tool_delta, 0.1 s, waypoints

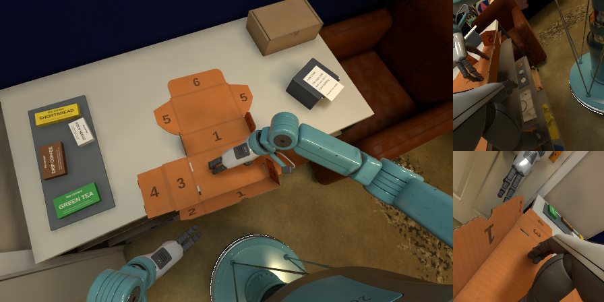R 70 688 182, -3 100 2, -97 -2 -25, 93, tips 15 -8 124, 21 101 125, 4 99 125. L -100 691 -74, -16 97 -15, -70 -22 -68, 96, tips 24 -25 124, 26 -143 97, 4 -152 104. Base. Camera 1454, 8 95 32, 100 -8 0

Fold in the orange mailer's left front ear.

R502499513504502500502t499505502i500500500m498514499 L440495482496498510500t500500500i500500500m500498496 B500500500
